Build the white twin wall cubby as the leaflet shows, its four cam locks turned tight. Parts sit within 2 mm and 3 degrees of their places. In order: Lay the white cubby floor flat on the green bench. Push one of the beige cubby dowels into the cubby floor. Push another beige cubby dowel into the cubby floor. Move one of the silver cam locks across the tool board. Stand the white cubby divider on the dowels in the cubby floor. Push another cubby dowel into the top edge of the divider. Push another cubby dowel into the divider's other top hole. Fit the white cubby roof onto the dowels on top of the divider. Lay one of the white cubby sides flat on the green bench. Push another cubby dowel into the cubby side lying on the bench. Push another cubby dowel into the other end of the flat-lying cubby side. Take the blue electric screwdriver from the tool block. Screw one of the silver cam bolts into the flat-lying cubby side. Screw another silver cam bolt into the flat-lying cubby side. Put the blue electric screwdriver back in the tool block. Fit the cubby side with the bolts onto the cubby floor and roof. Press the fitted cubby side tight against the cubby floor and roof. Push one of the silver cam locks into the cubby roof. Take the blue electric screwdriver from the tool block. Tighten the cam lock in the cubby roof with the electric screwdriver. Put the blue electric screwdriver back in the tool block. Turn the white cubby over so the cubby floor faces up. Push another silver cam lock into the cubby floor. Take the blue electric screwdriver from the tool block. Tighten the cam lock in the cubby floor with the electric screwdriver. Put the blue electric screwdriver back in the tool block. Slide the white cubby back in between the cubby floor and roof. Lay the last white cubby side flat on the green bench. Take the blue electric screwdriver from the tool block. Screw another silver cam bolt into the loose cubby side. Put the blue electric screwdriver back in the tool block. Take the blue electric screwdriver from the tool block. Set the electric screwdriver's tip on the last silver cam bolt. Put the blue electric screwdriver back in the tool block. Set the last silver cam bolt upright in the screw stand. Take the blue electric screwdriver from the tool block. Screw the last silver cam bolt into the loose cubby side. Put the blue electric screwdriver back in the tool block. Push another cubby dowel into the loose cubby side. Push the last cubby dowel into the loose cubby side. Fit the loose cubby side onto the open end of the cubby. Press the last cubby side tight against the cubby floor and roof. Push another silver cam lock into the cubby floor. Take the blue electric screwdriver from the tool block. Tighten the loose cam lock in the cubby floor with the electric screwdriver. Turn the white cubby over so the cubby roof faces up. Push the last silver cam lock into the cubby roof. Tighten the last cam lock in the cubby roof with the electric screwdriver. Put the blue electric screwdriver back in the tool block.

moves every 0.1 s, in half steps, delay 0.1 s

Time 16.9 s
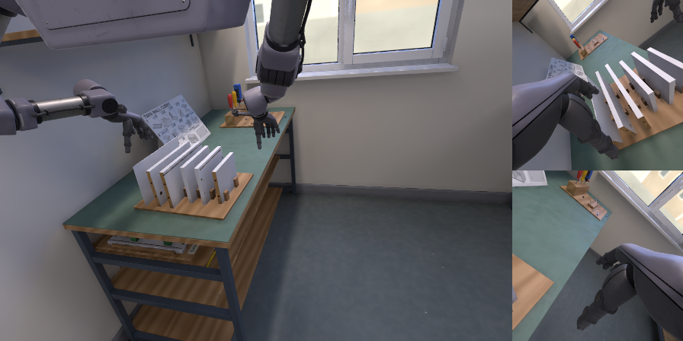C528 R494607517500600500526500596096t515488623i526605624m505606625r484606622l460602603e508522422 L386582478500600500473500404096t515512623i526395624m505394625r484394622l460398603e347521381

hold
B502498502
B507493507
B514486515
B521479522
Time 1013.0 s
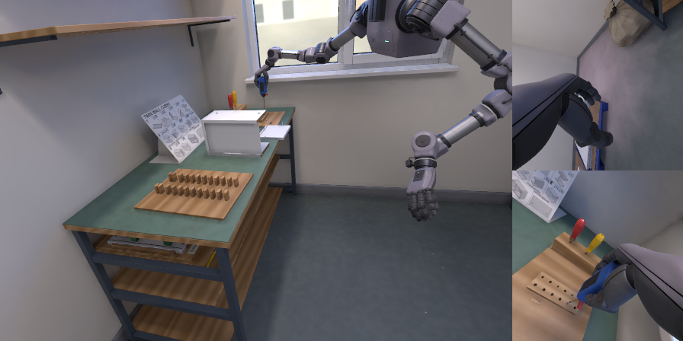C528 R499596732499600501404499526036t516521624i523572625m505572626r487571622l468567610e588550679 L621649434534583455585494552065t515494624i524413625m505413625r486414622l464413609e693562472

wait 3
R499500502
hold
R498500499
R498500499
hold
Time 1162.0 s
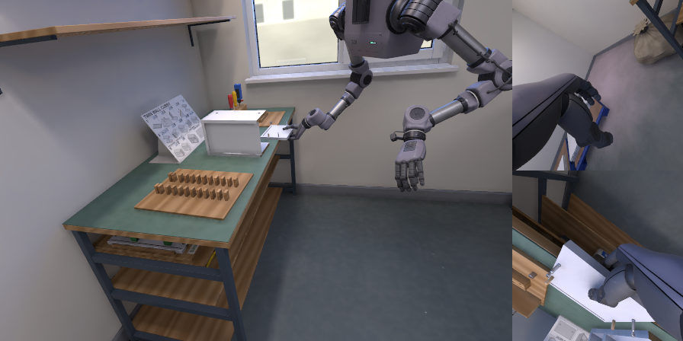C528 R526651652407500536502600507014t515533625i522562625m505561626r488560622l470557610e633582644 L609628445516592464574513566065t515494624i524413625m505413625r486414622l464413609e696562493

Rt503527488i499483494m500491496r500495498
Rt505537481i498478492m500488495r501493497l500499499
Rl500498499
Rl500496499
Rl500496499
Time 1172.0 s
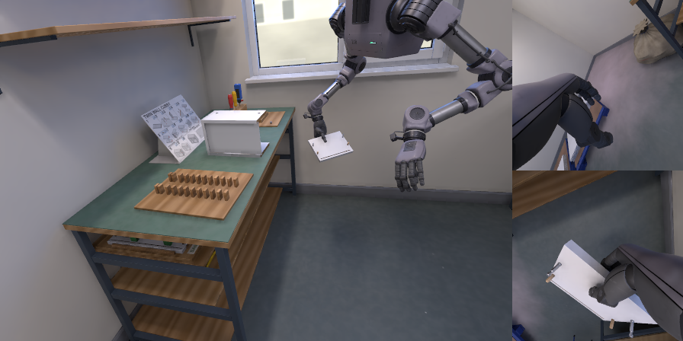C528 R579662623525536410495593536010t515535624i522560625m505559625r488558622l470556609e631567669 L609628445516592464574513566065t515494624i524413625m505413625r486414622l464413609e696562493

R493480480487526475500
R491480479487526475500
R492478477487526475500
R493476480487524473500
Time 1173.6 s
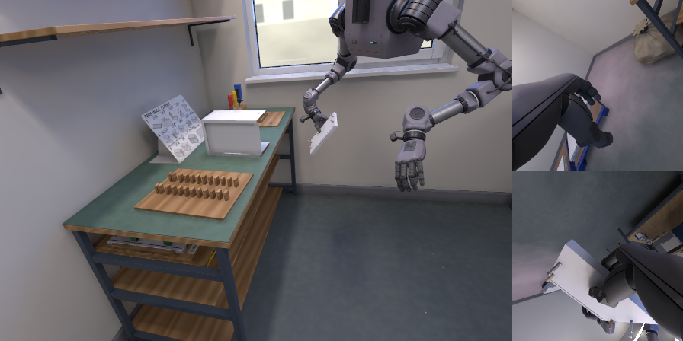C528 R571639605476504403577562483010t515535624i522560625m505559625r488558622l470556609e621564678 L609628445516592464574513566065t515494624i524413625m505413625r486414622l464413609e696562493

R493464484486512466500l499498499
R493464484486510466500l499498499
R491462485486510466500l499499500
R492460488486510466500l499499500
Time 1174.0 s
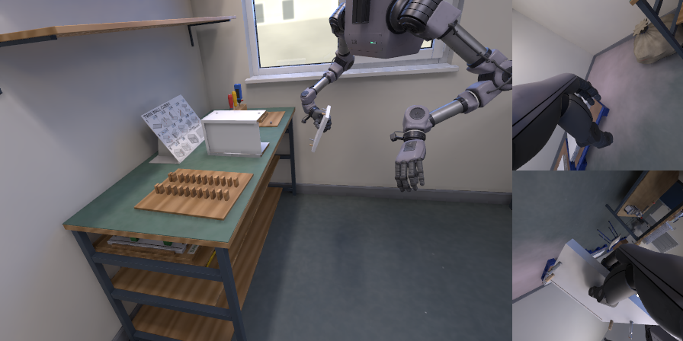C528 R569631602468502405588538471010t515535624i522560625m505559625r488558622l470555609e618563679 L609628445516592464574513566065t515494624i524413625m505413625r486414622l464413609e696562493

R492460488486508466500l499499500
R493460486486508466500l499498500
R493462486487506469500l499498500
R495476491491504481500i498477489l499498499
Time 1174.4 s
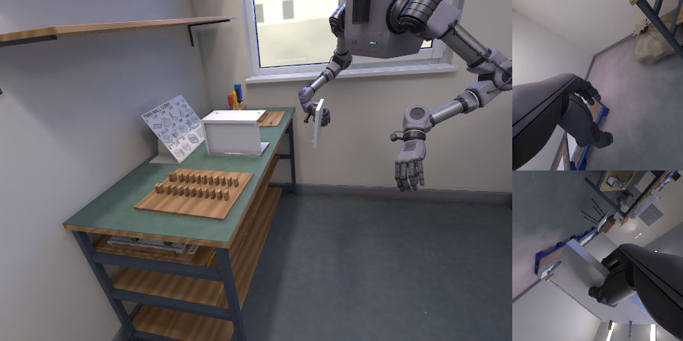C528 R568623599463503407592512464010t516535624i522560625m505559625r488557622l470555609e616562681 L609628445516592464574513566065t515494624i524413625m505413625r486414622l464413609e696562493

Rl499499499
Rl499499500
Rl498500500
R500498500l498499500 B501500500
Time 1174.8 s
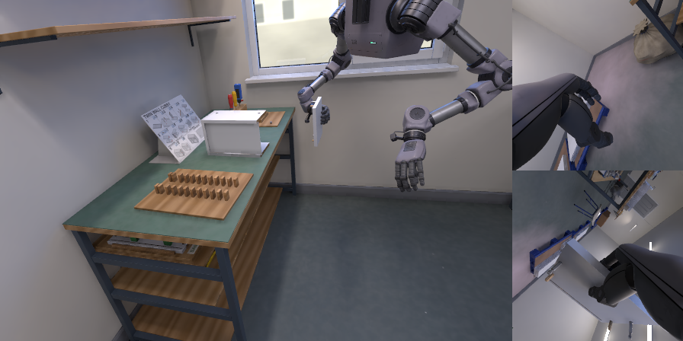C528 R567622599462502407592509463010t516535624i522560625m505559625r488557622l470556609e615562681 L609628445516592464574513566065t515494624i524413625m505413625r486414622l464413609e696562493

Rl499498499 B507498500
Rl498499500 B519495500
Rl498499500 B532492499
Rr500495498l498500500 B544490499
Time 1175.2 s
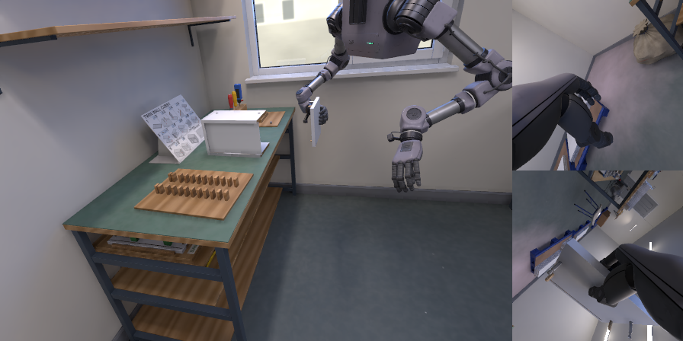C528 R560622599462502407592509463010t516535624i522560625m505559625r488557622l470556609e608562681 L602628444516592464574513566065t515494624i524413625m505413625r486414622l464413609e688562493

Rl498499500 B553487499
Rl498499500 B559485500
Rl498499500 B561485500
Rl498498500 B560485499
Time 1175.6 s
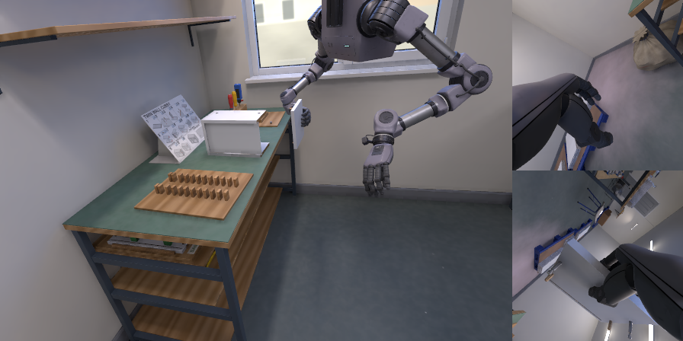C528 R535622597462502407592509462010t516535624i522560625m505559625r488557622l470556609e583562679 L577628443516592464574513566065t515494624i524413625m505413625r486414622l464413609e663562491

Rl498498500 B554487499
Rl498498500 B546489499
Rl498498499 B537491500
Rt504535482l498499499 B523494500
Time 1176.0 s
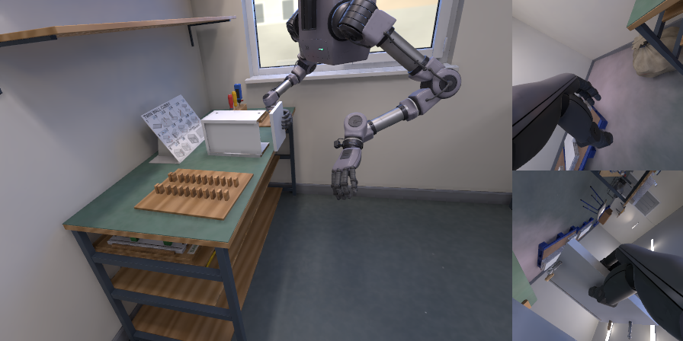C528 R513622596462502408592510462010t516535624i522560625m505559625r488557622l470555609e562562678 L554628442516592463574513566065t515494624i524413625m505413625r486414622l464413609e642562490

Rl498499500 B510497500
Rl498500500
Rl498500500
Rl498498500
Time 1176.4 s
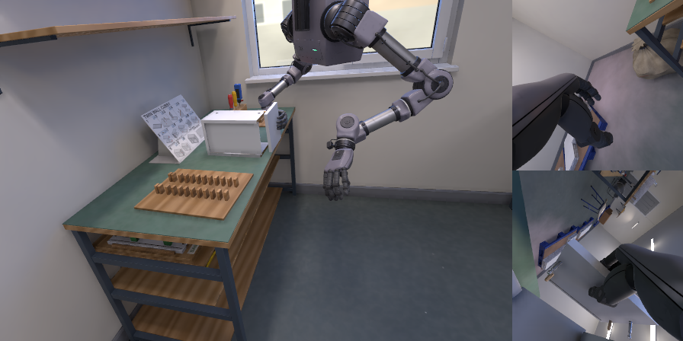C528 R511622596462502408592509462010t516535624i522560625m505559625r488557622l470556609e560562678 L553628442516592464574513566065t515494624i524413625m505413625r486414622l464413609e639562490

Rl498499500
Rl498499500
Rl498498500
Rl498498500
Rl498498500
Rl498499499
R500500500l498499500
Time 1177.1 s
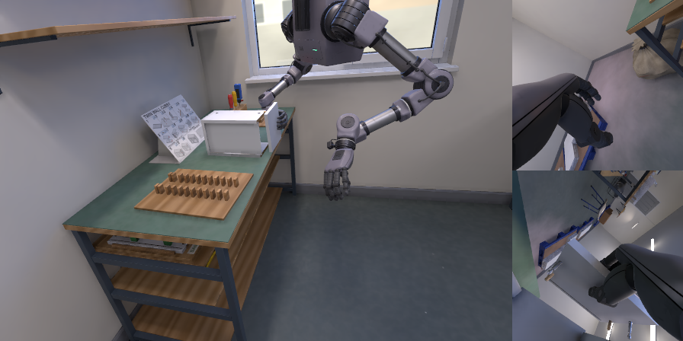C528 R511622596462502408592509462010t516535624i522560625m505559625r488557622l470555609e560562678 L553628442516592464574513566065t515494624i524413625m505413625r486414622l464413609e639562490

R498512499l498498500
R495526496l498499500
R495530496498498499500l498498499
R496528498l498499500
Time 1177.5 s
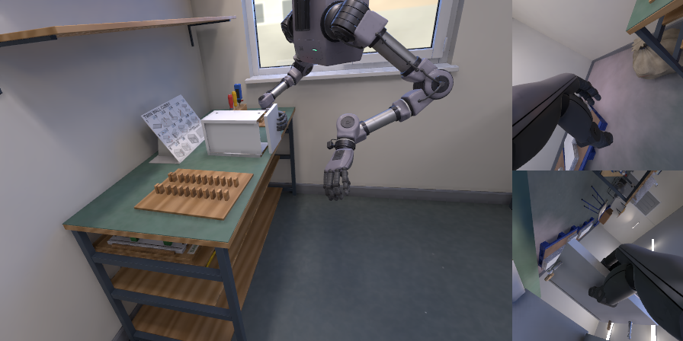C528 R511626596462502407592509462010t516535624i522560625m505559625r488557622l470555609e560567674 L553628442516592463574513566065t515494624i524413625m505413625r486414622l464413609e639562490

R497520501l498499500
R499512502t503535482l498499500
R500506500l498498499
Rl498498499
